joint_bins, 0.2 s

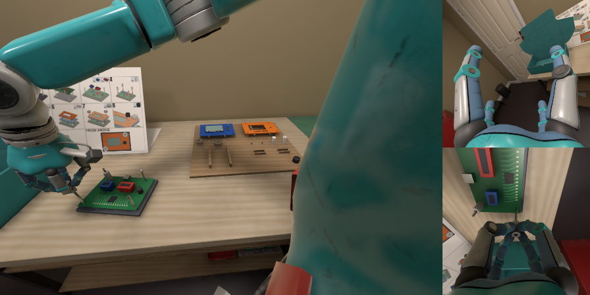R joints 76 25 -87 75 73 -62 -7, 521 -52 89, 19 10 -98, 21 97 14, 8, tips 0 -11 122, 11 0 123, 0 11 123, -11 0 122. L joints -61 73 37 143 -62 -10 -123, 344 406 368, 95 -31 -7, -29 -94 17, 126, tips 0 73 123, 73 0 123, 0 -73 123, -73 0 123. Torso joints 484. Base. Head -55 36. Camera 126 -72 343, 46 -66 -59, -82 -57 0

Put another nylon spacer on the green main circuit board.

126 126 127 125 127 130 127 0 128 128 128 128 128 128 128 128 128 128 128 128 128 128 128 128 128 128 128 255 128 128 128 128 128 128 128 128 128 128 128 128 128 128 128 128 128 128
